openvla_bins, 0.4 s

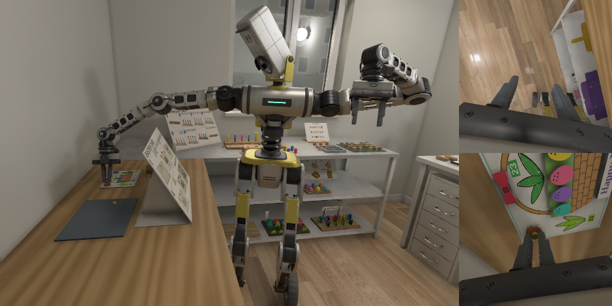R -561 124 1130, 2 100 -2, 98 -2 19, 12. L 426 -98 765, -14 99 -4, -95 -13 29, 60. Base. Camera 495, 4 -96 -29

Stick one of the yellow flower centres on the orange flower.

128 131 129 128 128 128 62 128 128 128 128 128 128 138 128 128 128
